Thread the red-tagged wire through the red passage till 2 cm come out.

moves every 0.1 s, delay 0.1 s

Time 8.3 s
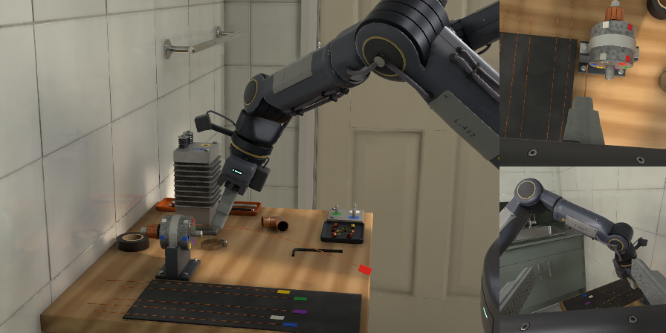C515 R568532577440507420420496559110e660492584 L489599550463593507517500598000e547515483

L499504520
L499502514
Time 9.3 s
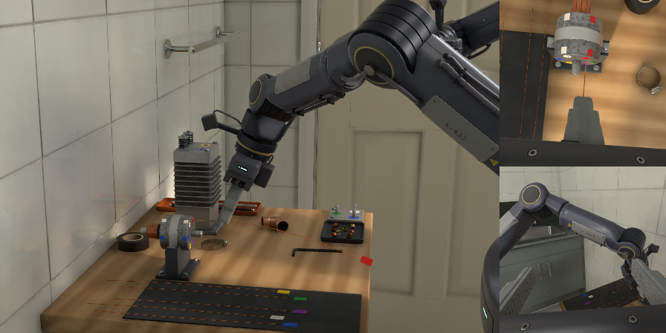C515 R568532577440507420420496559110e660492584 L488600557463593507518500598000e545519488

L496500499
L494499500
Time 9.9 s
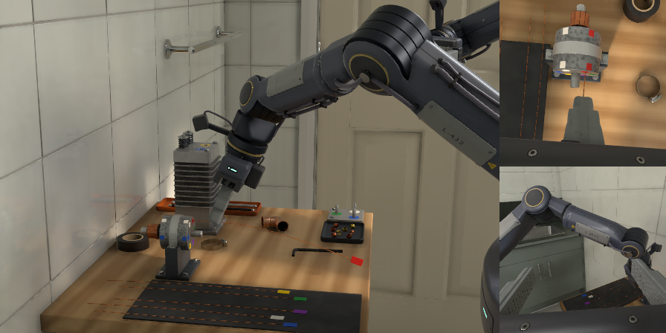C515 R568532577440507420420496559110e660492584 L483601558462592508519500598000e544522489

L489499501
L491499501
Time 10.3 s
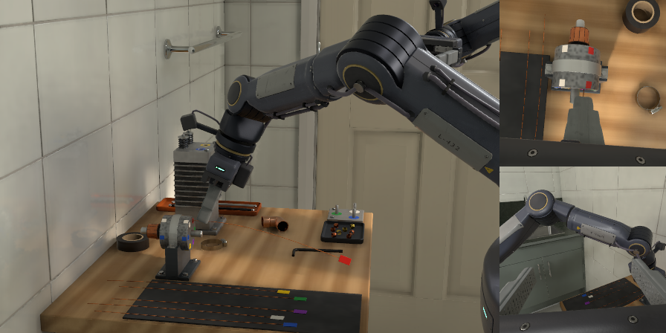C515 R568532577440507420420496559110e660492584 L479601558462592508519499598000e542525491

L499499500
hold
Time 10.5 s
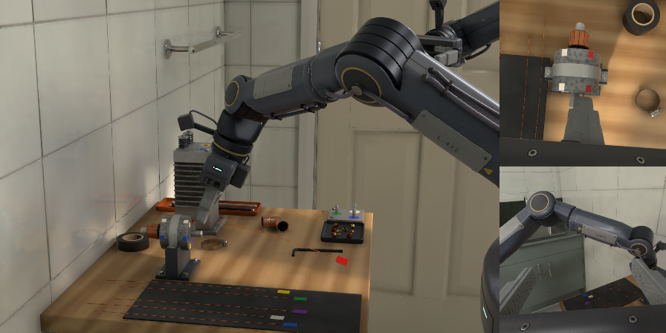C515 R568532577440507420420496559110e660492584 L478601558462592508519500598000e542525491

hold
L501499499500500500510
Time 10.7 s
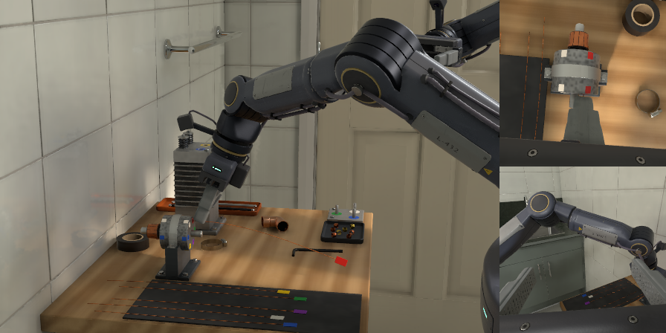C515 R568532577440507420420496559110e660492584 L478601559462592508519499598000e542525491

L501499499500500500509
hold
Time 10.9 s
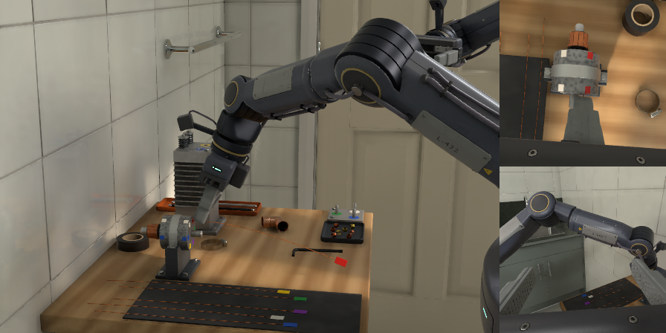C515 R568532577440507420420496559110e660492584 L478601559462592508519500598000e542525491

L501499499
hold
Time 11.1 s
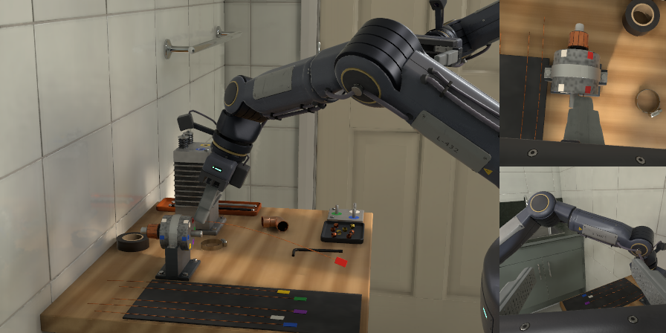C515 R568532577440507420420496559110e660492584 L478601559462592508519500598008e542525491

hold
L501499499
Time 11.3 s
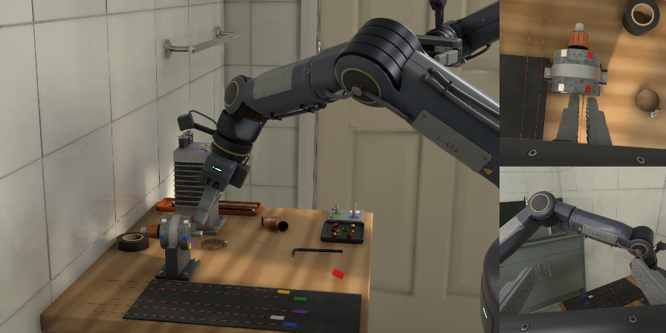C515 R568532577440507420420496559110e660492584 L478601559462592508519500598008e542525491

L503500499e503497502
L507502498500500501500
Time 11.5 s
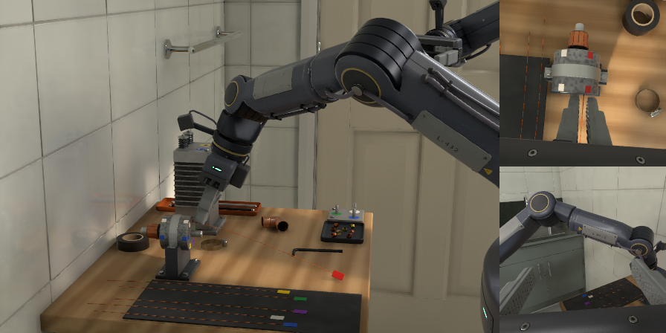C515 R568532577440507420420496559110e660492584 L478601558462592508519500598008e542524491

L513504497500500502500
L518506496500499503500
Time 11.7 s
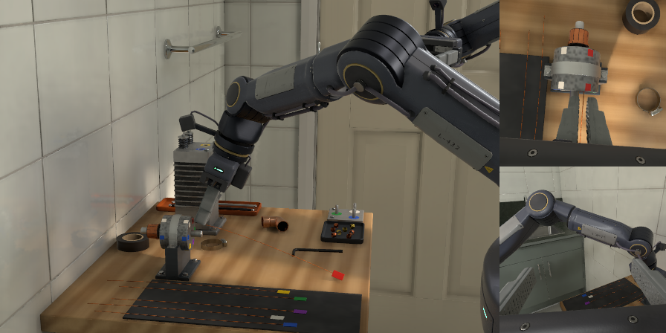C515 R568532577440507420420496559110e660492584 L480601558462592508519500598008e544523491

L521507496500499504500
L521508496501500504500
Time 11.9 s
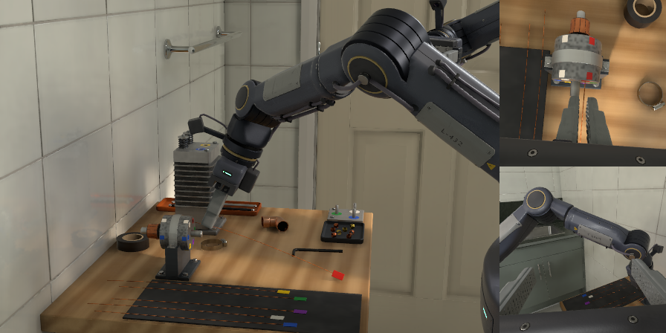C515 R568532577440507420420496559110e660492584 L484603557459591507518500598008e546520491

L517506496
L511504497500500501500
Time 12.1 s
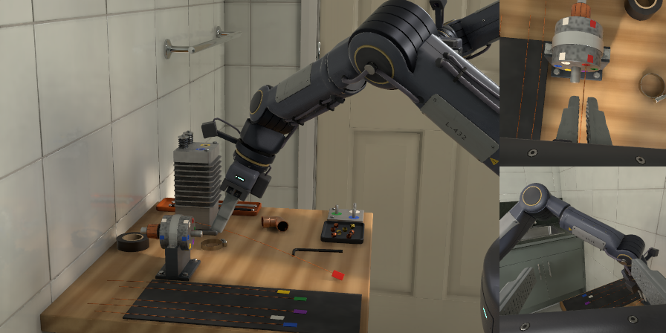C515 R568532577440507420420496559110e660492584 L488605557457590508518500598008e547517490

L505501498
hold
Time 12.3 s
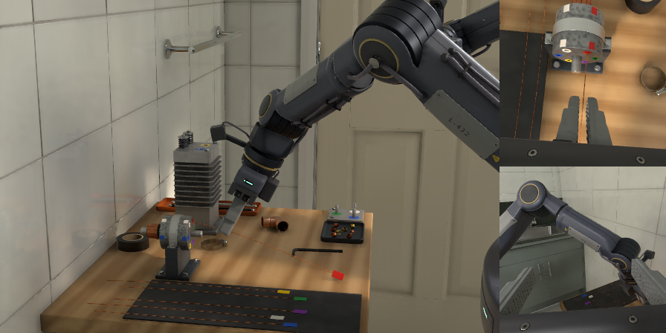C515 R568532577440507420420496559110e660492584 L490606556456590508518500598008e548517490

L501499499
hold
